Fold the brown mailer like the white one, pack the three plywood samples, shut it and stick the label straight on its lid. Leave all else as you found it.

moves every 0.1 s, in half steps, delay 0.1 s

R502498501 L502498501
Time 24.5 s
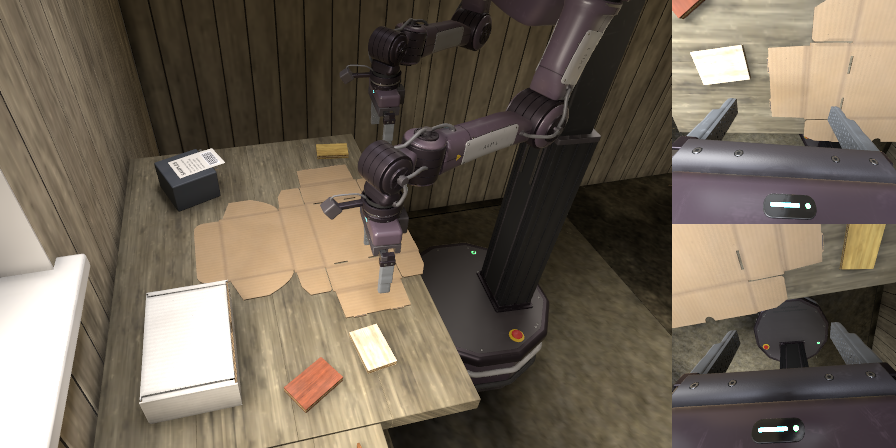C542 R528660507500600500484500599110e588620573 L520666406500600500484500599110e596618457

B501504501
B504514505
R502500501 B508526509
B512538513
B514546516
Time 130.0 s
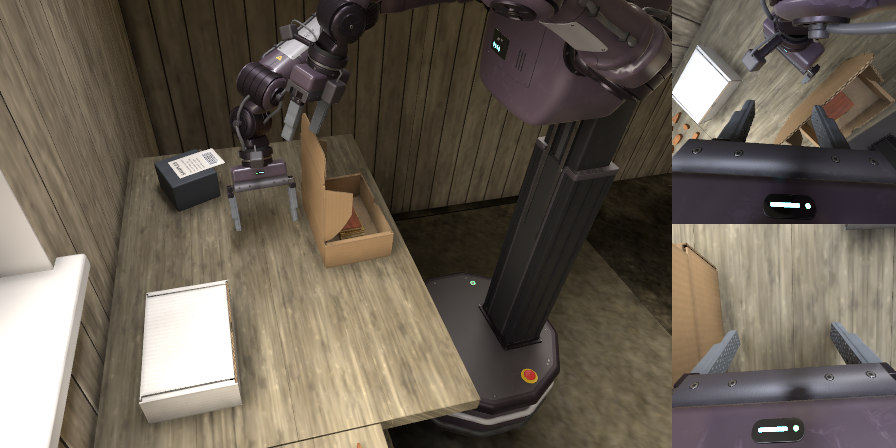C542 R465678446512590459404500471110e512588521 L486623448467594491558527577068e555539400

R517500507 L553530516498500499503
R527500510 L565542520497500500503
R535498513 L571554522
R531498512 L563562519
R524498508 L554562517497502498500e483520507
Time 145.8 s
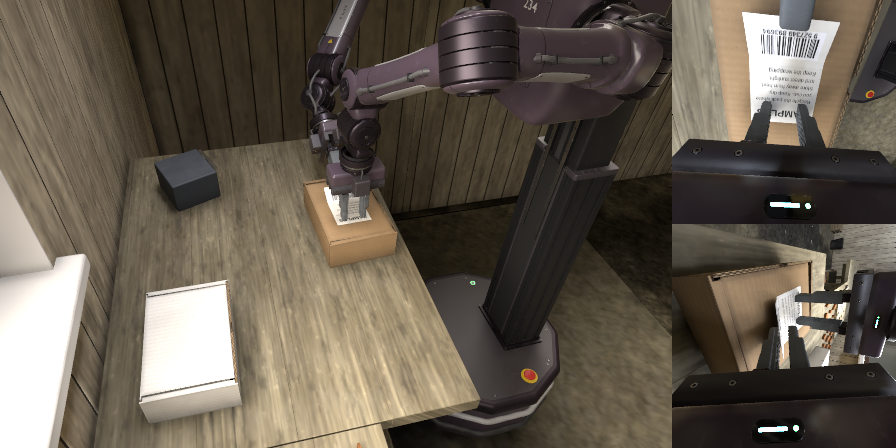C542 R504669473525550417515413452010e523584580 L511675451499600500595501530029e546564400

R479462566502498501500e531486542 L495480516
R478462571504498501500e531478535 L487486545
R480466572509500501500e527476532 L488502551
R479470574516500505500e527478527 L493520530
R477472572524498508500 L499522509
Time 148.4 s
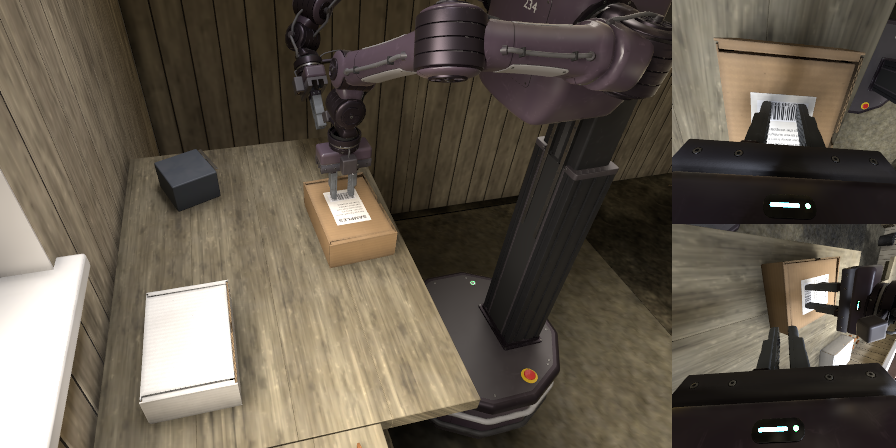C542 R493655507522570432521429433010e536572595 L505675469499600500596501530030e540567415

R504496498502500501540 L512434467501500498540
R506496499502500501540 L525430439500500500540e528452441
R506498499500500500540 L531440419500500500531e537454428
R504498498500500500540 L534456406e544462426
R501500498500500500533 L536468403e549474422
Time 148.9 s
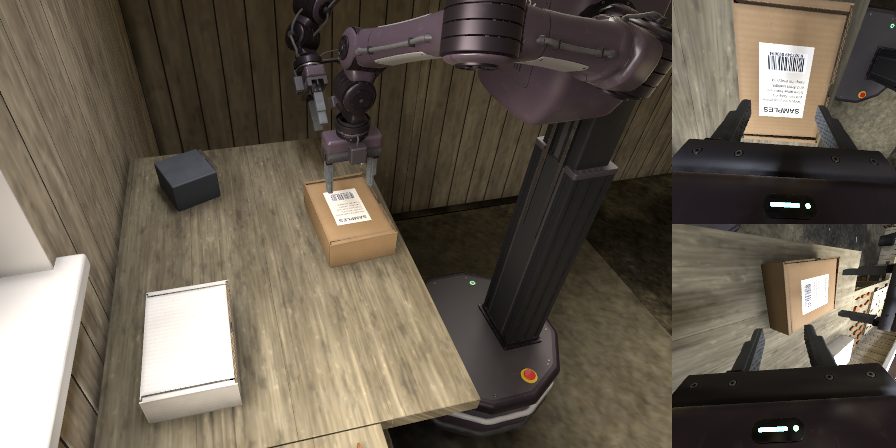C542 R493655507522570432521429433050e536572595 L510660455499600500595500530079e547556402

L539476405e554478425
L544480406
L548482406
L552486407
L554490408
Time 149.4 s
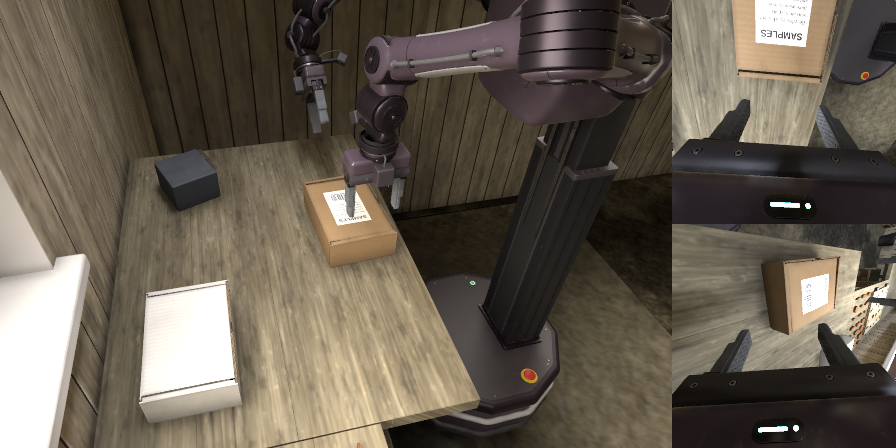C542 R493655507522570432521429433080e536572595 L521654429500600500595500530079e563550380

L557494408e581522433
L554496415
L535498449
L513498482
hold
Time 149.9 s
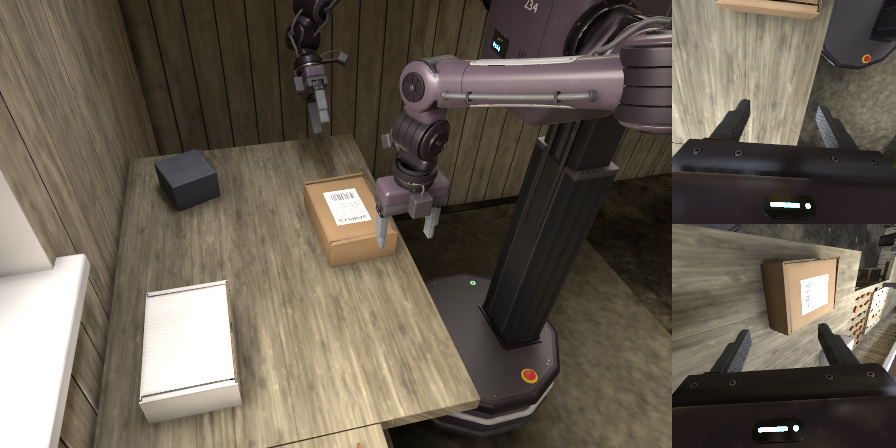C542 R493655506522570432521429433080e536572595 L533652409500600501595500530079e584554364

hold
hold
hold
R506496499
hold
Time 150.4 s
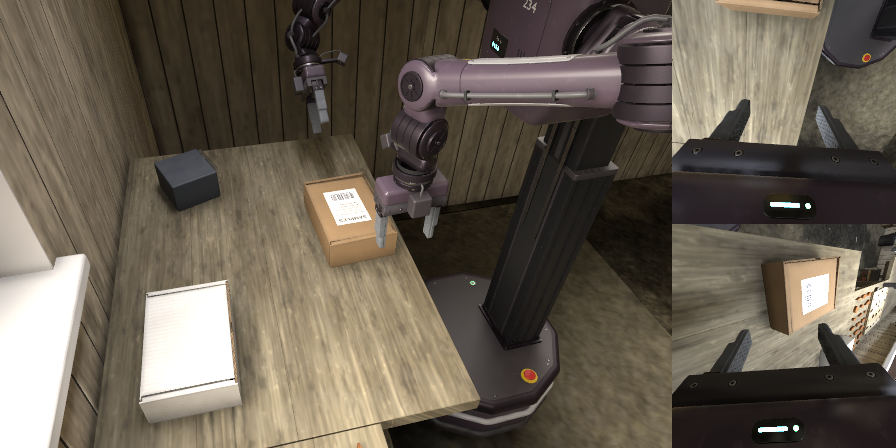C542 R493655507522570432521429433080e536572595 L532652409500600500595500530079e584554364

R504498501
hold
hold
hold
hold
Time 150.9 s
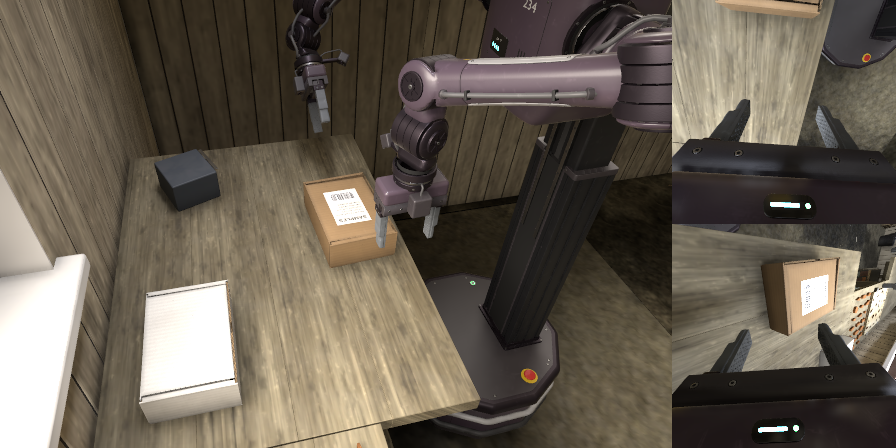C542 R493655507522570432521429433080e536572595 L532652409500600500595500530079e584554364

hold
hold
hold
hold
hold
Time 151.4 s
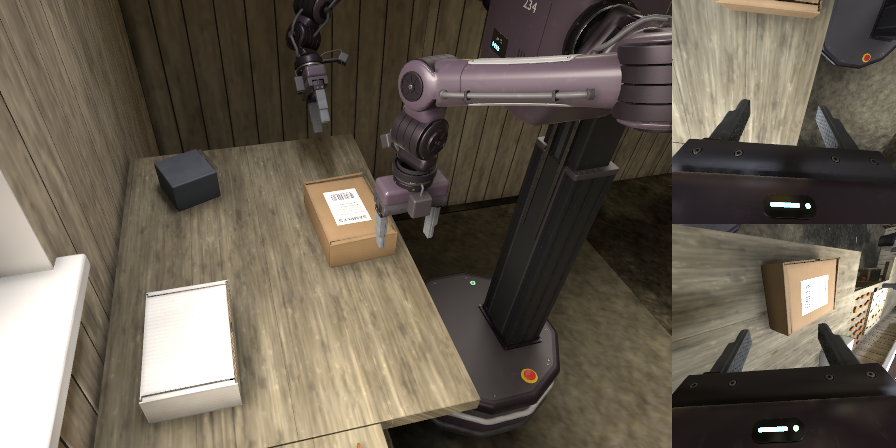C542 R493655507522570432521429433080e536572595 L532652409500600500595500530079e584554364

done
